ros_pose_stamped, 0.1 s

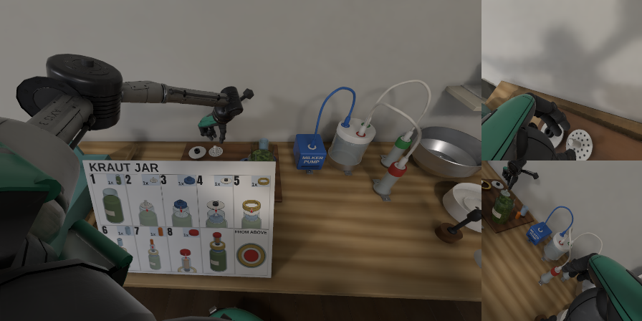R 448 -264 382, 1 0 -100, 71 70 1, 96, tips 15 -12 123, 21 106 124, 4 106 125, -13 107 122, -28 104 102. L 565 427 86, 0 0 -100, -17 -99 0, 25, tips 15 -27 124, 24 -67 125, 6 -67 125, -10 -40 67, -21 -39 60. Base. Head 30 42. Camera 103 41 575, 59 37 -72, 50 -87 -4
right_pose: {position: {x: 0.4476, y: -0.2636, z: 0.3820}, orientation: {x: 0.385, y: 0.923, z: 0.001, w: 0.003}}
right_gripper: {position: 0.0960}
right_thumb: {thumb_x: 0.0150, thumb_y: -0.0120, thumb_z: 0.1231}
right_index: {index_x: 0.0211, index_y: 0.1056, index_z: 0.1242}
right_middle: {middle_x: 0.0040, middle_y: 0.1063, middle_z: 0.1253}
right_ring: {ring_x: -0.0125, ring_y: 0.1067, ring_z: 0.1216}
right_little: {little_x: -0.0282, little_y: 0.1044, little_z: 0.1022}
left_pose: {position: {x: 0.5646, y: 0.4272, z: 0.0857}, orientation: {x: -0.996, y: 0.085, z: -0.002, w: 0.002}}
left_gripper: {position: 0.0254}
left_thumb: {thumb_x: 0.0149, thumb_y: -0.0265, thumb_z: 0.1243}
left_index: {index_x: 0.0239, index_y: -0.0669, index_z: 0.1252}
left_middle: {middle_x: 0.0059, middle_y: -0.0670, middle_z: 0.1253}
left_ring: {ring_x: -0.0097, ring_y: -0.0402, ring_z: 0.0665}
left_little: {little_x: -0.0212, little_y: -0.0388, little_z: 0.0595}
base: {forward: 0.0000, left: 0.0000, turn_left: 0.000}
head: {pan: 0.519, tilt: 0.741}

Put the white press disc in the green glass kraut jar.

right_pose: {position: {x: 0.4475, y: -0.2637, z: 0.3820}, orientation: {x: 0.385, y: 0.923, z: 0.001, w: 0.004}}
left_pose: {position: {x: 0.5534, y: 0.4425, z: 0.0819}, orientation: {x: -0.996, y: 0.085, z: -0.001, w: 0.001}}
left_gripper: {position: 0.0257}
left_thumb: {thumb_x: 0.0149, thumb_y: -0.0261, thumb_z: 0.1243}
left_index: {index_x: 0.0239, index_y: -0.0662, index_z: 0.1252}
left_middle: {middle_x: 0.0058, middle_y: -0.0671, middle_z: 0.1254}
left_ring: {ring_x: -0.0101, ring_y: -0.0403, ring_z: 0.0659}
left_little: {little_x: -0.0209, little_y: -0.0388, little_z: 0.0595}
base: {forward: 0.0000, left: 0.0001, turn_left: 0.000}
